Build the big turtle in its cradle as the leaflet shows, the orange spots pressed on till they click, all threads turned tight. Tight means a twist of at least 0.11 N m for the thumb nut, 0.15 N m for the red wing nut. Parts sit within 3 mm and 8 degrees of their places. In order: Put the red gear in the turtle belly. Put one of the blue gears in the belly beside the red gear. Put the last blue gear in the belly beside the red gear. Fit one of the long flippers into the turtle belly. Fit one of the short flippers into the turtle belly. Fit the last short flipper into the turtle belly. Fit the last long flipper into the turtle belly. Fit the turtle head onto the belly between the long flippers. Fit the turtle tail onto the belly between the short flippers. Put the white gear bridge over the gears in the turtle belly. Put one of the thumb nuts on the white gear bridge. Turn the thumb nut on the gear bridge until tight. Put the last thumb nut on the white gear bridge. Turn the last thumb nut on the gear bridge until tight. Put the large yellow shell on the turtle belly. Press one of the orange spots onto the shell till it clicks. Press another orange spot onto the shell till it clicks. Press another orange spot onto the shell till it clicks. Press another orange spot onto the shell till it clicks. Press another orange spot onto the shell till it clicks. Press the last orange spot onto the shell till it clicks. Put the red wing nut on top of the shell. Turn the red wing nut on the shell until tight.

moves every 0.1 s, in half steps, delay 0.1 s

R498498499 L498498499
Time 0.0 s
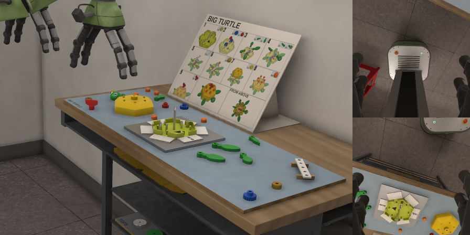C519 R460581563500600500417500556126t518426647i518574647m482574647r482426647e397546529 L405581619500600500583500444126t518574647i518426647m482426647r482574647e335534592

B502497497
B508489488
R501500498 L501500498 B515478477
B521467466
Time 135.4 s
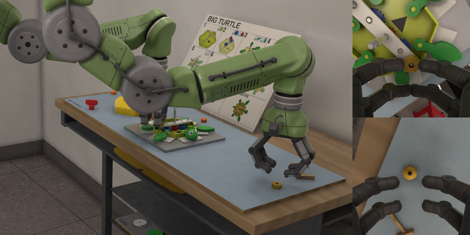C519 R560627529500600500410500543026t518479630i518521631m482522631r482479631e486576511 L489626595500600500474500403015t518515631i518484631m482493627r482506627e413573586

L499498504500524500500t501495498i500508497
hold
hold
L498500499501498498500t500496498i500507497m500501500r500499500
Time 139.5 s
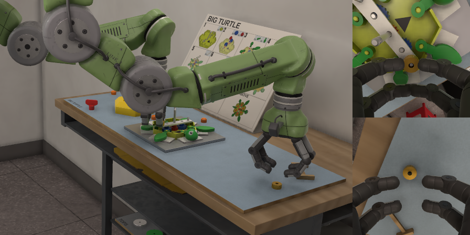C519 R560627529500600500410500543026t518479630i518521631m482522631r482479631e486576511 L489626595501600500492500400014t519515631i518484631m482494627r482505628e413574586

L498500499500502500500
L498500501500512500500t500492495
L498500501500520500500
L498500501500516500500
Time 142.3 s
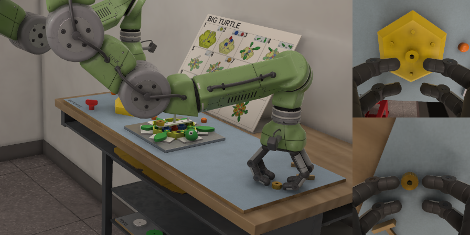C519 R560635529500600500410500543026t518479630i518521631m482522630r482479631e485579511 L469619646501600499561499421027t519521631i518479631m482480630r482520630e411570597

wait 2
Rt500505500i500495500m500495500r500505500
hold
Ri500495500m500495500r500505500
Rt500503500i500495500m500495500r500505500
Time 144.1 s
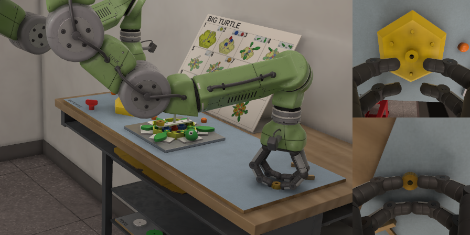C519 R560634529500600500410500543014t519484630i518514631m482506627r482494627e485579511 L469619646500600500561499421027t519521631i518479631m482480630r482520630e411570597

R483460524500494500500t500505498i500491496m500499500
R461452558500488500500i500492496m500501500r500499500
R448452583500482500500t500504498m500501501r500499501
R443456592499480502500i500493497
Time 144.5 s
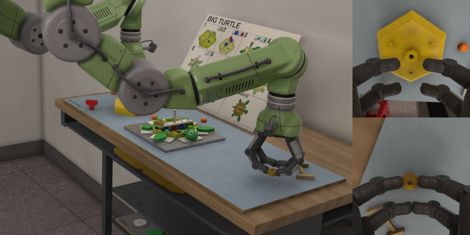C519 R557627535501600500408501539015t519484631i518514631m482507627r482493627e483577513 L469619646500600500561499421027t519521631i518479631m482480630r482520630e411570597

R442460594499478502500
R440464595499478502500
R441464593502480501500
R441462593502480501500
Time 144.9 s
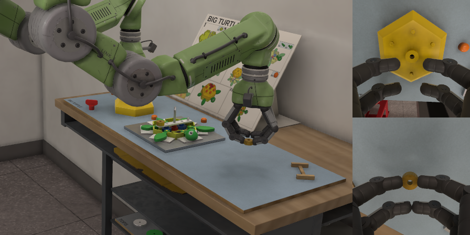C519 R544618556501600499403501524015t519483631i518514631m482508628r482492628e479575519 L469619646500600500561499421027t519521631i518479631m482480630r482520630e411570597

R441462593501480502500
R441462593501478502500
R441462591500478500500
R441460593500480500500
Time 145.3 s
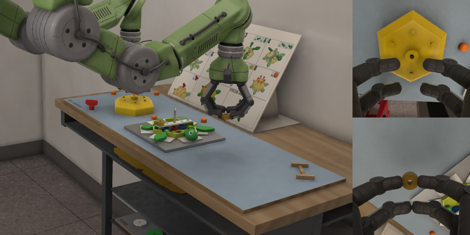C519 R532610577500600500400500508015t519483631i518514631m482508628r482492628e477571527 L469619646500600500561499421027t519521631i518479631m482480630r482520630e411570597

R441464593502480501500
R441468593502480501500
R442486590502480501500e494468552 Le502502501
R445512584501480502500
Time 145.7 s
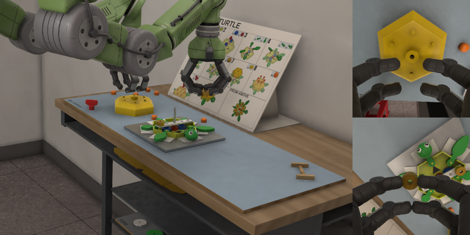C519 R518602600501600499400501491015t519483631i518514631m482508628r482492628e476563541 L469619646500600500561499421027t519521631i518479631m482480630r482520630e411570597

R460546561502486501500
R482584528502494501500
R497592503
R501568496504500499500
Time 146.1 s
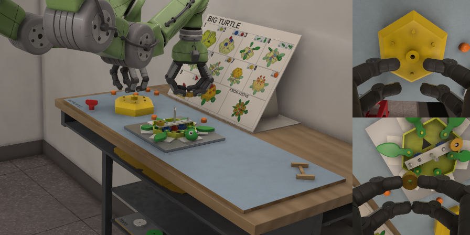C519 R511612612500600498402500482015t519483631i518514631m482508628r482492628e475566546 L469619646501600499561499421027t519521631i518479631m482480630r482520630e411570597

R502538494
hold
R499502496
hold
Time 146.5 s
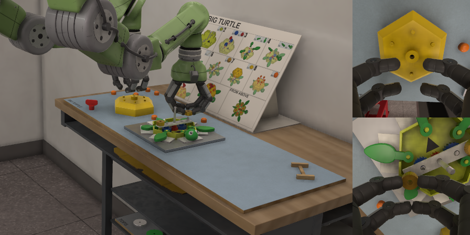C519 R511622611500600500402500482015t519483631i518514631m482508628r482492628e474570544 L469619646501600500561499421027t519521631i518479631m482480630r482520630e411570597

hold
hold
hold
R502500494
hold
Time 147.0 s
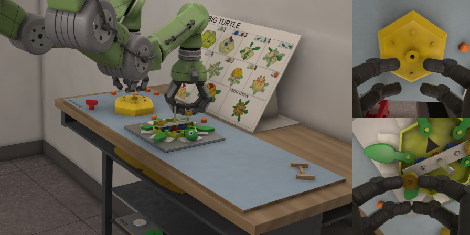C519 R511622611500600500402500482015t519483631i518514631m482508628r482492628e474570544 L469619646501600499561499421027t519521631i518479631m482480630r482520630e411570597

R501498496
hold
hold
R499500498
R497502497
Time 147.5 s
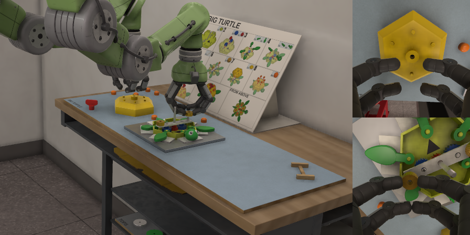C519 R511623611500600500402500482015t519483631i518514631m482508628r482492628e474570544 L469619646501600499561499421027t519521631i518479631m482480630r482520630e411570597

R497506497
R499508498
R499508498
R501508498500506500500
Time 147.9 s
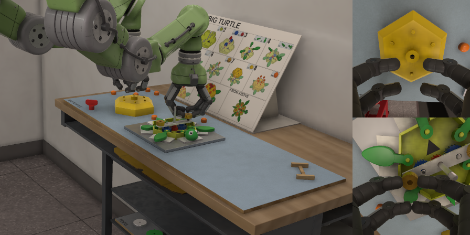C519 R511625611500600500402500482015t519483631i518514631m482508628r482492628e474571543 L469619646501600499561499421027t519521631i518479631m482480630r482520630e411570597

R506504500500542500500
R511502497500580500500
R514498494500596500500
R515498492500600500500
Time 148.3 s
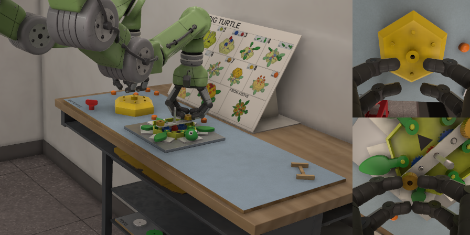C519 R513625611500600500402500522015t519483631i518514631m482508628r482492628e474571544 L469619646501600499561499421027t519521631i518479631m482480630r482520630e411570597

R513500489502600501500
R512498487502600501500
R509498484500600500500
R507500483500600500500
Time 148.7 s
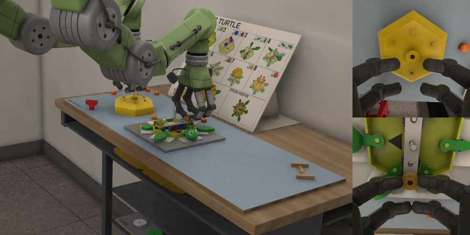C519 R516625609500600500444500583015t519484631i518515631m482508628r482492628e476573544 L469619646501600499561499421027t519521631i518479631m482480630r482520630e411570597

R503500482500598500500
R501498482500598500500
R497500481500600500500
R495500482500592500500
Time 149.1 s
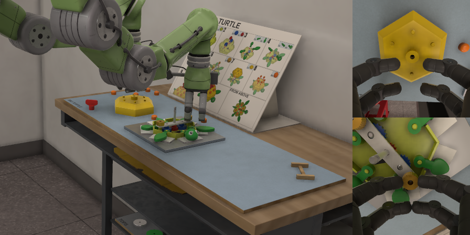C519 R516625606500600500526500597015t519484631i518515631m482508628r482492628e475576541 L469619646501600499561499421027t519521631i518479631m482480630r482520630e411570597

R497498489500558500500
hold
hold
hold
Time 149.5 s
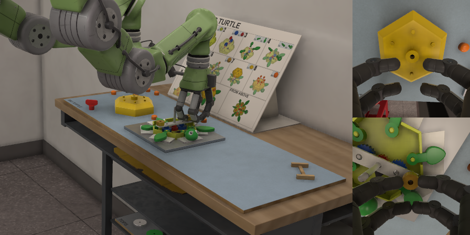C519 R516625604500600500549500587015t519484631i518515631m482508628r482492628e475577540 L469619646501600499561499421027t519521631i518479631m482480630r482520630e411570597

R499498498500496500500t500502499i500496498
R500500500500488500500t500501500i500499500
R501500504500448500500t500499500i500501500m500501500r500499500
R501498511500404500500t500498500i500502500m500502500r500498500
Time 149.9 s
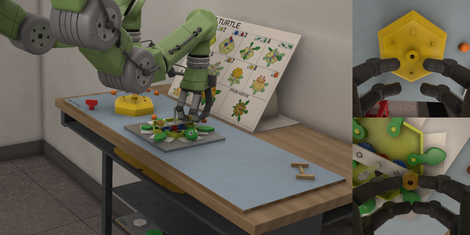C519 R516625605500600500541500591016t519483631i518516632m482508628r482492628e475576541 L469619646501600499561499421027t519521631i518479631m482480630r482520630e411570597

R500500516500384500500t500497500i500502500m500503500r500497500
R495500517500380500500t500497499i500502499m500504500r500496500
R492498514501382498500t500497500i500504499m500508501r500491501
R489496511502382499500t500499500i500502499m500508502r500492502
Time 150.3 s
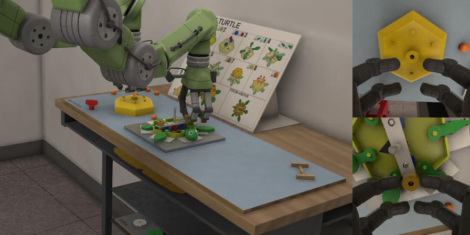C519 R516626608500600500458500591022t519480630i518518631m482511628r482489628e476574543 L469619646500600499561499421027t519521631i518479631m482480630r482520630e411570597

R485498508500382500500r500493502
R484498506500382500500t500501500i500499500m500504502
R482498503500382500500m500502501
R484498500500390500500
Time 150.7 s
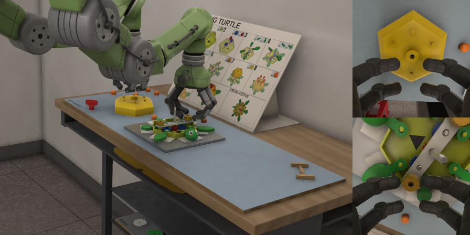C519 R513625611500600500403500524024t519480631i518520631m482518630r482481630e475572544 L469619646501600499561499421027t519521631i518479631m482480630r482520630e411570597

R488500499500430500500
hold
hold
R501498498
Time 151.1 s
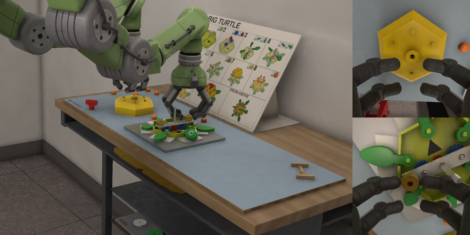C519 R511626611500600500402500482023t519480631i518519631m482519631r482481630e474572544 L469619646501600499561499421027t519521631i518479631m482480630r482520630e411570597

hold
R501498498500500500500
Rt500506500i500495500m500495500r500504501
hold
R499498498500502500500i500495500m500495500r500505500
Rt500499499i500498499m500499499r500501499
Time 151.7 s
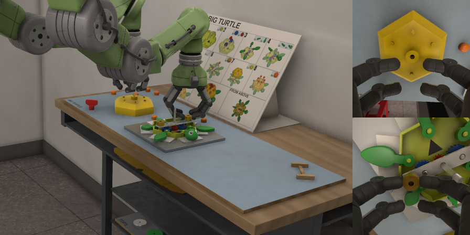C519 R511625611500600500402500483016t519484631i518517632m482515631r482485631e474571544 L469619646501600499561499421027t519521631i518479631m482480630r482520630e411570597

R499498498500502500500t500502497i500494496m500496497r500504497
Rt500506496i500490494m500492495r500508495
R505498497500530500500t500508495i500488493m500490494r500511494
R511498497500576500500t500507496m500493496r500508496
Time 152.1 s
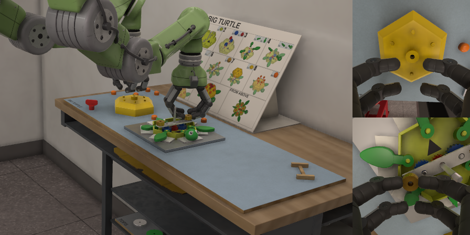C519 R511626611500600500401500486015t519484630i518515630m482510627r482490627e474571544 L469619646501600499561499421027t519521631i518479631m482480630r482520630e411570597

R516498496501608498500t500509496i500487494m500494498r500506498
R517498492501616498500
R514498487502618501500m500496499
R511498484502620501500
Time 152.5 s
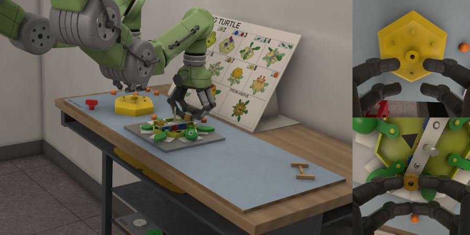C519 R515626610500600500421500561014t519485630i518515630m482506626r482493627e475572544 L469619646501600499561499421027t519521631i518479631m482480630r482520630e411570597

R509500482500618500500t500507496i500487494m500497499r500503499
R505500481500618500500t500507497i500488495m500498500r500502500
R502498480500618500500t500506497i500489495m500499500r500501500
R497498481500618500500i500490496
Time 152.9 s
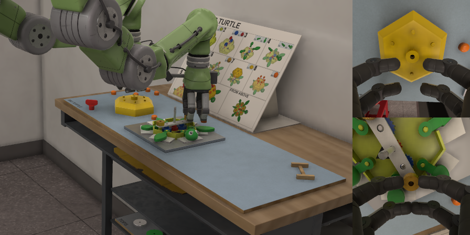C519 R516626606500600500509500600014t519485630i518515631m482506627r482493627e475576541 L469619646501600499561499421027t519521631i518479631m482480630r482520630e411570597

R496500484500592500500t500505498i500491496m500501500r500499500
R498500491500544500500t500504498i500492496
Rm500502501
hold
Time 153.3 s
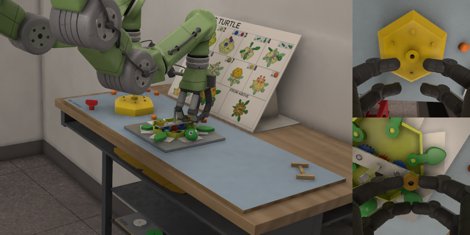C519 R516626604500600500550500587015t519485631i518515631m482507627r482492628e475577540 L469619646501600499561499421027t519521631i518479631m482480630r482520630e411570597

Rm500500501
R499498498500498500500t500502499i500496498m500499500
R499498498500496500500t500501500i500500501
R501500502500470500500t500499500i500501500m500501499r500499500
R502500509500424500500t500498500i500501500m500502499r500498500
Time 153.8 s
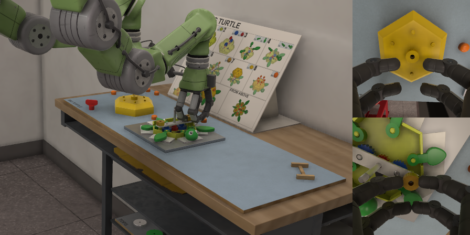C519 R516626604500600500548500588016t519484631i518516631m482508628r482492628e475577540 L469619646501600499561499421027t519521631i518479631m482480630r482520630e411570597

R501500513500392500500t500497499i500502499m500503499r500497500
R500498516500382500500t500497499i500502499m500504500r500496500
R493496517500382500500t500497500i500504499m500508502r500492501
R490496514500380500500t500499500m500508502r500492502
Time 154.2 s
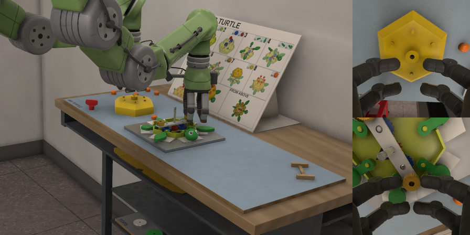C519 R516626607500600500479500598021t519481630i518519631m482510627r482490628e476575543 L469619646501600499561499421027t519521631i518479631m482480630r482520630e411570597

R487498511500382500500i500501500m500507503
R485498508502382501500i500499500r500496502
R484498506502382501500
R483498501500382500500
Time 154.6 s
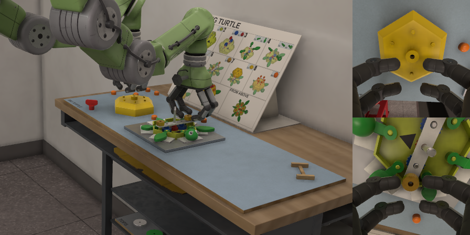C519 R514626610500600500411500545025t519480630i518521631m482518630r482482629e475572544 L469619646501600499561499421027t519521631i518479631m482480630r482520630e411570597

R486498498500408500500
R492498498500456500500
hold
hold
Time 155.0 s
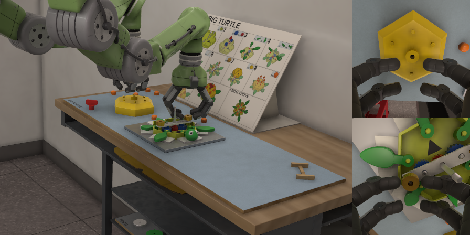C519 R511626611500600500402500482024t519480630i518520630m482519630r482481630e474572544 L469619646501600499561499421027t519521631i518479631m482480630r482520630e411570597

hold
Rt500506500i500495500m500495500r500505500
hold
R499498498501502498500i500495500
